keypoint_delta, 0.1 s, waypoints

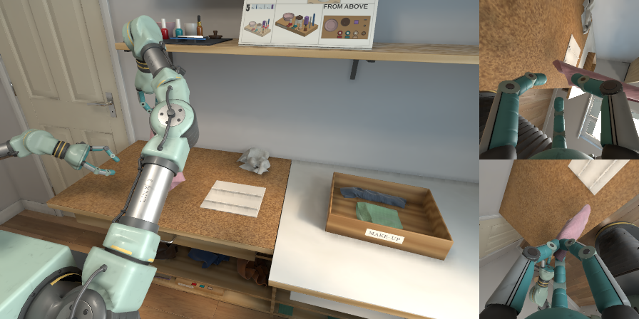R -260 262 816, -8 93 37, -8 36 -93, 0, tips 0 -6 149, 6 3 148, -9 7 149. L -466 491 841, 81 54 23, 31 -73 61, 46, tips 0 31 147, 27 -16 147, -27 -16 147. Base. Camera 666, 0 47 88, 100 -1 0

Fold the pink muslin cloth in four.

R500499503507499506496503493t500516491i483490488m520487488 L505502500503498500498504495t500499500i500500500m500500500 B500500500
